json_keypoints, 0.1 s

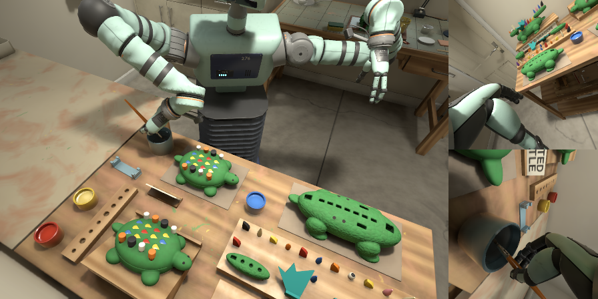R 399 -298 84, -65 -46 -61, 69 -69 -21, 8, tips 13 27 105, 20 47 105, 6 48 105. L 411 359 206, 0 0 -100, -100 0 0, 81, tips 13 10 103, 18 -89 104, 3 -90 105. Base. Camera 1004 -112 632, -67 6 -74, 7 100 2
{"right": {"points": [476.3, -242.1, 157.1, 389.2, -288.1, 87.2, 408.4, -307.2, 81.3], "thumb": [12.8, 27.2, 105.0], "index": [20.0, 47.3, 105.4], "middle": [5.5, 47.8, 105.2]}, "left": {"points": [411.0, 359.0, 326.3, 360.4, 359.0, 206.4, 461.0, 359.0, 206.2], "thumb": [12.8, 10.3, 103.3], "index": [17.8, -89.0, 104.3], "middle": [3.4, -89.5, 105.3]}, "base": [0.0, 0.0, 0.000]}

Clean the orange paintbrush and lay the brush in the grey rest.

{"right": {"points": [468.6, -247.8, 157.0, 384.1, -296.2, 86.2, 397.9, -309.9, 81.9], "thumb": [13.7, 30.9, 104.5], "index": [20.2, 45.3, 104.9], "middle": [5.4, 46.5, 104.6]}, "left": {"points": [411.1, 358.7, 326.4, 360.5, 358.7, 206.5, 461.1, 358.7, 206.2]}, "base": [0.0, 0.1, 0.000]}
